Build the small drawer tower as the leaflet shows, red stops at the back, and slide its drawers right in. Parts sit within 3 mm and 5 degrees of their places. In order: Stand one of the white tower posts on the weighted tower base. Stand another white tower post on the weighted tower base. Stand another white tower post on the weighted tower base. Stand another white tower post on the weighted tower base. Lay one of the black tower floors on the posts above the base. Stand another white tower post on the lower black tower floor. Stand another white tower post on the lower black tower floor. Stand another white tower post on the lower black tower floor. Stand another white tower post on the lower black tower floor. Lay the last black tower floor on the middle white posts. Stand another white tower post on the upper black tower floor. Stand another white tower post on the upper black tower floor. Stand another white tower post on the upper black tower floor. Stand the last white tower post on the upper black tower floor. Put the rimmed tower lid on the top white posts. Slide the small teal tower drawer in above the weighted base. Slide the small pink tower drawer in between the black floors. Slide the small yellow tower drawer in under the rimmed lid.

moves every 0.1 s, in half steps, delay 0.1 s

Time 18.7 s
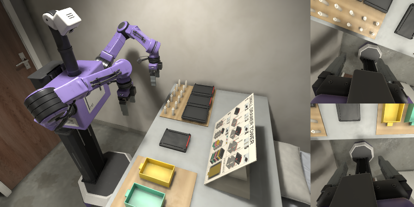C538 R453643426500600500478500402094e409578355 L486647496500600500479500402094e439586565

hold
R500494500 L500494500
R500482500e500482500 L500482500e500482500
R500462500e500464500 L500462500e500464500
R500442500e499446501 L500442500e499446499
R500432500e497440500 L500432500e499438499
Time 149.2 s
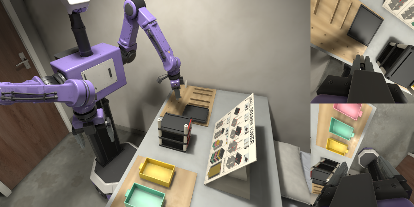C538 R434626358500600500403500476094e351571367 L517661468516599499493501400016e466543503

L417460367499540501500
L418466372499540501500
L434492395499536501500
L451520423499528501500
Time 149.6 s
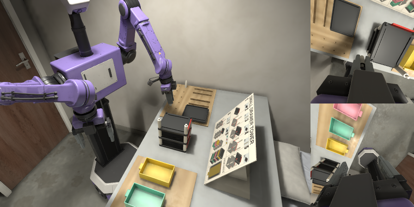C538 R434626358500600500403500476094e351571367 L505655449516599496473501404016e460542499

L472530455499518501500
hold
hold
hold
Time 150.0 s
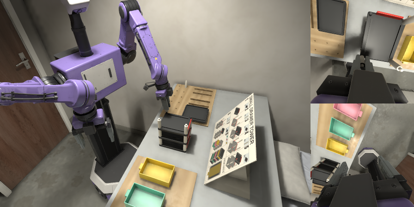C538 R434626358500600500403500476094e351571367 L501659441515599494463500407016e461544494

hold
hold
hold
L500502500
hold
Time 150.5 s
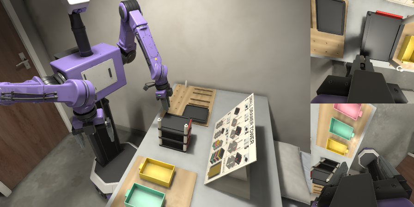C538 R434626358500600500403500476094e351571367 L501659441515599494463500407016e461544494

L500506500
L500510500
L500514500
L500516500
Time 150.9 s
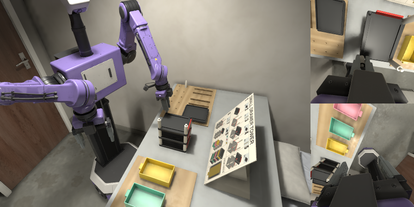C538 R434626358500600500403500476094e351571367 L501659441515599494463500407016e461545494

L500516500
L500514500
L500512500
L500512500
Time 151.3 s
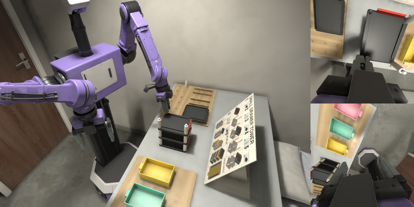C538 R434626358500600500403500476094e351571367 L501662441515599494463500407016e462546492

hold
hold
hold
hold
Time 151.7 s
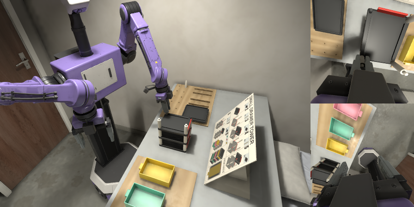C538 R434626358500600500403500476094e351571367 L501663441515599494463500407016e462546491

L500500500
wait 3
L500500500500500500520
hold
hold
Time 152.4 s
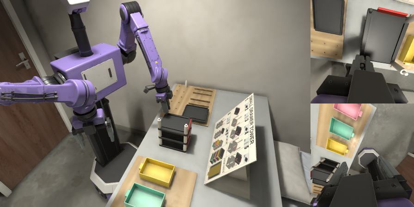C538 R434626358500600500403500476094e351571367 L501663441515599494463500407033e462546491

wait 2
L500480500
L501454501
L509426516500494500500
L521412535500484500500
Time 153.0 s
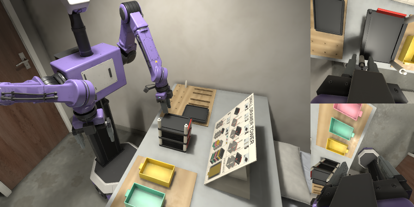C538 R434626358500600500403500476094e351571367 L501661441515599494463500407036e461545492

L542434567500472500500
L561472593500464500500
L575510613500460500500
L582532623500458500500
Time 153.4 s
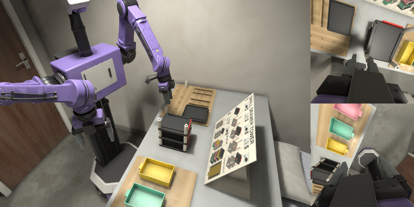C538 R434626358500600500403500476094e351571367 L505650448516599495473500404036e458541501

L583540627500458500500
L583542630501458499500
L582542631501458499500
L579544634501458499500
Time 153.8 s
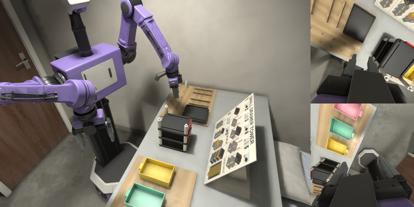C538 R434626358500600500403500476094e351571367 L517655467516599498495499400036e463541505

L573546636501458499500e555516525
L567546639501458499500
L558546644501456499500
L550544647501456499500
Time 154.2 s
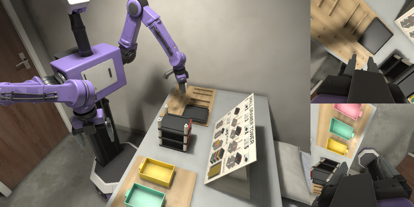C538 R434626358500600500403500476094e351571367 L528662487516599502516499401036e471543509

L540544651501456499500
L534544650501458499500
L533544652501458499500
L531546653501458499500
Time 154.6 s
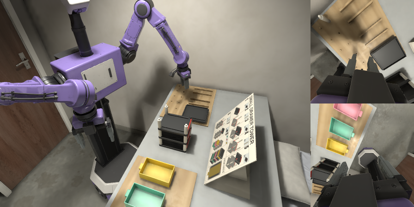C538 R434626358500600500403500476094e351571367 L535668508515599505538499407036e478546515

L531544653500456500500
L530544654500456500500
L528544653501456499500
L528544650503458500500
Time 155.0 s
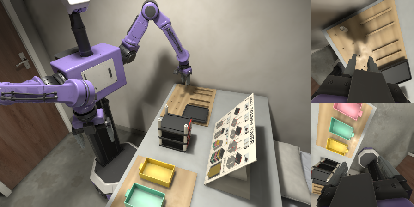C538 R434626358500600500403500476094e351571367 L539675531513599508557499418036e486551524

L526540636503462500500
L522534616503468500500
L515524581501478499500
hold
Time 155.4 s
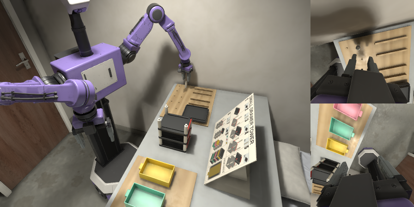C538 R434626358500600500403500476094e351571367 L543682554510599511574500433036e493558534

L503504521
L501500507
hold
hold
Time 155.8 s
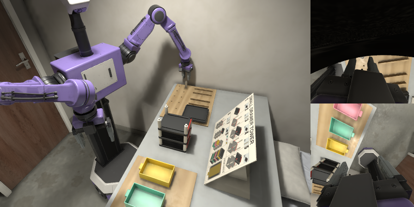C538 R434626358500600500403500476094e351571367 L544683558511599512576500435036e493559536

L503518500
L503538500
L501558499
L501568499
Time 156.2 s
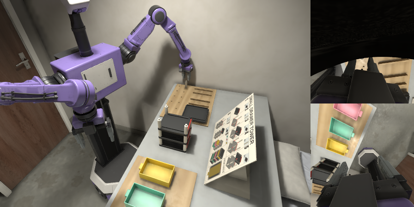C538 R434626358500600500403500476094e351571367 L544685558511599512576500435036e494560536

L501566499
L500558500
L500540500
hold
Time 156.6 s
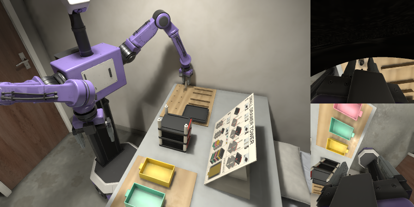C538 R434626358500600500403500476094e351571367 L545694558510599512576500435036e500567536

hold
L500502500500500500464
hold
hold
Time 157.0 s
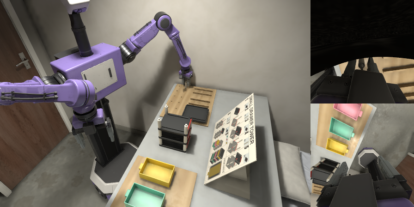C538 R434626358500600500403500476094e351571367 L545697558511599512576500435036e501569536

L500502500
hold
hold
L499474499500502500500e484480506
L498448489500506500500
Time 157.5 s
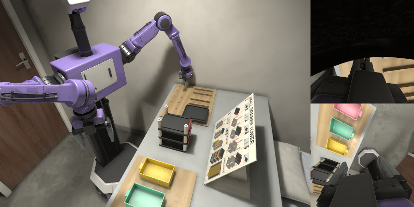C538 R434626358500600500403500476094e351571367 L545697558511599512576500435016e501569536

L495426456500518500500
L490422417500528500500
L487430382500536500500
L485442362500538500500
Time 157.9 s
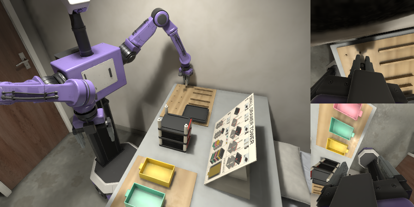C538 R434626358500600500403500476094e351571367 L544689553512599511572499431016e496562535

L486452351500540500500
L484456349499540501500
L483458348499542501500
L483458348499542501500
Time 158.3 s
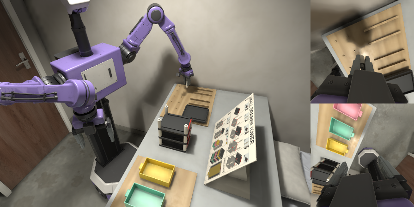C538 R434626358500600500403500476094e351571367 L543681532514599509557500417016e491555523

L482458346500542500500
L483458345500540500500
L483458345500540500500
L483458345499540501500e469486458
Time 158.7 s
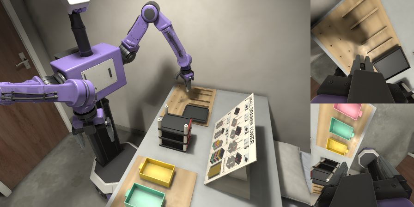C538 R434626358500600500403500476094e351571367 L540674509515599506538500407016e485551513

L484456346499542501500e473490462
L484456346499542501500e477494466
L484456346500542500500e480498464
L482458346500542500500e485504462
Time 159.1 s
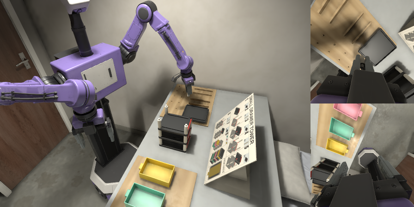C538 R434626358500600500403500476094e351571367 L538668486516599503517500402016e480549506

L482458346500542500500e489506461
L482458346499542501500
L483456345499540501500
L483458345499540501500
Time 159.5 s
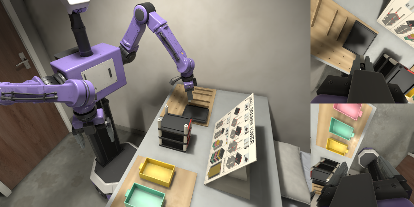C538 R434626358500600500403500476094e351571367 L536662463516599500496501400016e478550500

L483460345499540501500
L483468351500540500500
L486494378499534499500
L488520413499528499500
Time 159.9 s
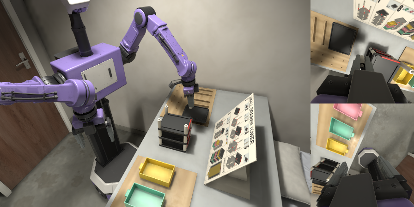C538 R434626358500600500403500476094e351571367 L534655440515599497475500403016e479553493

L492530450497518500500
L497522476
hold
hold
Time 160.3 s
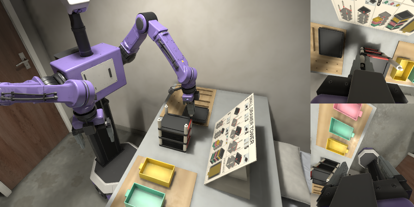C538 R434626358500600500403500476094e351571367 L533658429515599494464500407016e481558487

hold
hold
hold
L500502500
L500504500
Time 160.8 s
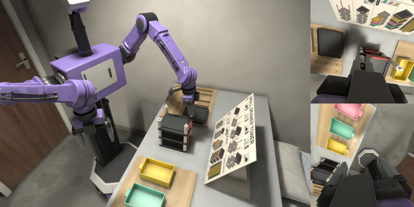C538 R434626358500600500403500476094e351571367 L533659429515599494463500407016e481558487

L500508500
L500510500
L500514500
L500514500
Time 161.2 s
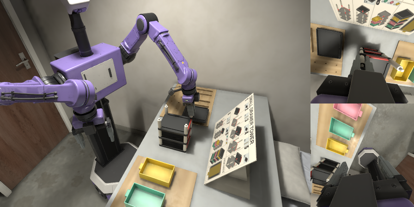C538 R434626358500600500403500476094e351571367 L533660429515599494463500407016e481558487

L500516500
L500516500
L500514500
L500512500
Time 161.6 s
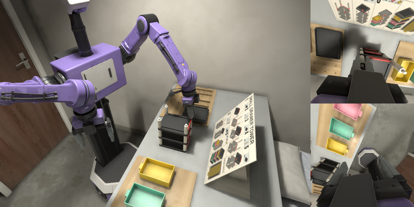C538 R434626358500600500403500476094e351571367 L533662428515599494463500407016e482560486

L500508500
hold
hold
hold
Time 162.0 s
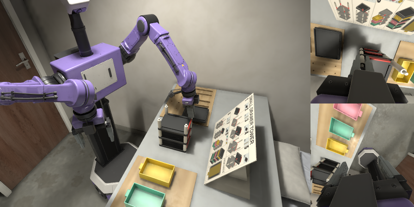C538 R434626358500600500403500476094e351571367 L533663428515599494463500407016e482560485

L501500499
hold
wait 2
L500502500500500500520
hold
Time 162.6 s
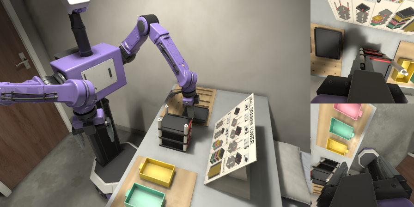C538 R434626358500600500403500476094e351571367 L533663428515599494463500407016e482560485

hold
hold
L500498500
L499480501
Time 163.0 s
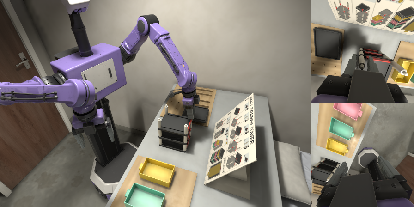C538 R434626358500600500403500476094e351571367 L533663428515599494463500407036e482560485

L500458503500500500488
L502430511501500501500
L507412526503500503500
L516436550503500506500
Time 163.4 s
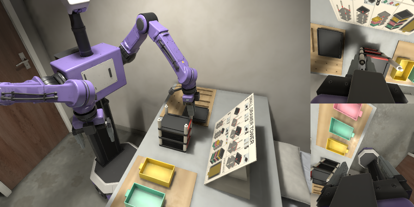C538 R434626358500600500403500476094e351571367 L533657429515599494463500407024e481558487

L525484575502500509500
L529544585505500512500
L529586582505500512500
L525612575505500512500
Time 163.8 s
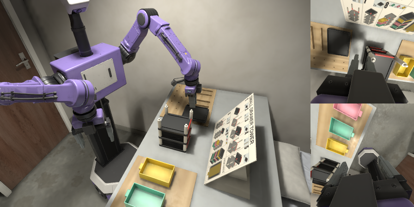C538 R434626358500600500403500476094e351571367 L536654439510599495463500407024e482555494

L522622569505500512500
L520624566505500512500
L520624566504500510500
L518610559504500507500
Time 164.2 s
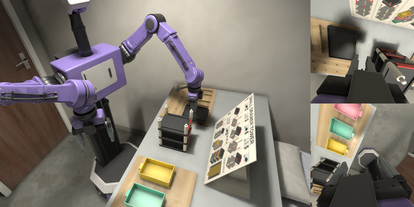C538 R434626358500600500403500476094e351571367 L539672449504600498463500407024e491561495

L516594550504500507500
L510564534
L505536520
hold
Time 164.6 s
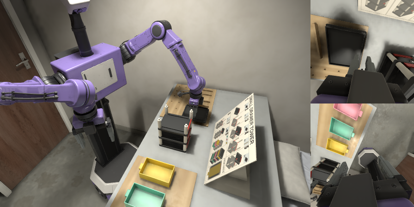C538 R434626358500600500403500476094e351571367 L542686457500600500463500407024e498571496

hold
hold
hold
L500518500
L500536500
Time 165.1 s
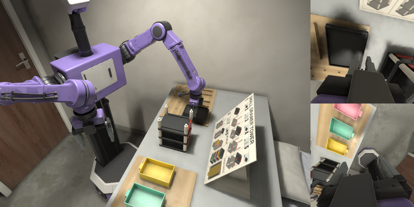C538 R434626358500600500403500476094e351571367 L542687457500600500463500407024e499571496

L500550500e517534492
L500552500
L501538499
L500522500
